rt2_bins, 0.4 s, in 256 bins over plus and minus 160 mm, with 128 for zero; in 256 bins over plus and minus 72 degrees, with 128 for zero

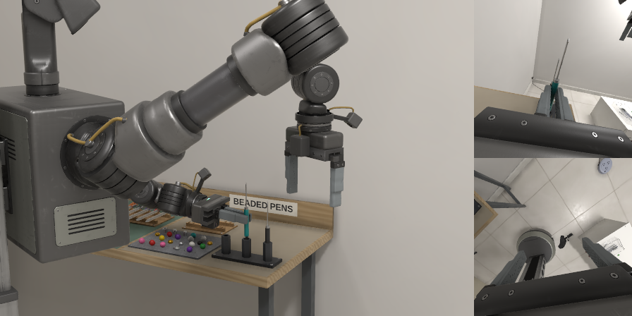R 428 -346 278, 0 0 -100, 0 -100 0, 110. L 566 54 107, 43 -90 -10, -90 -43 0, 10. Camera -478 -1349 640, 58 79 -21, 81 -59 -1

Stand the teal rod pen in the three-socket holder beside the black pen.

0 128 128 128 128 128 128 0 128 128 110 132 130 129 235
